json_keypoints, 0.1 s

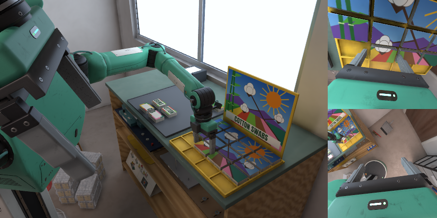R 409 -298 520, 34 19 -92, 30 -95 -8, 110. L 549 278 35, 6 -7 -100, 63 -77 10, 90. Base. Camera 537 -505 673, -15 84 -51, 99 15 -5
{"right": {"points": [367.3, -320.4, 630.4, 388.9, -235.9, 525.5, 428.5, -359.3, 514.8]}, "left": {"points": [541.7, 287.5, 154.5, 584.2, 236.1, 40.5, 514.3, 320.9, 29.7]}, "base": [0.0, 0.0, 0.000]}

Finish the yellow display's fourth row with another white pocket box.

{"right": {"points": [367.1, -320.7, 630.4, 388.7, -236.1, 525.5, 428.2, -359.5, 514.7]}, "left": {"points": [542.2, 287.8, 160.3, 584.6, 236.4, 46.2, 514.7, 321.3, 35.5]}}
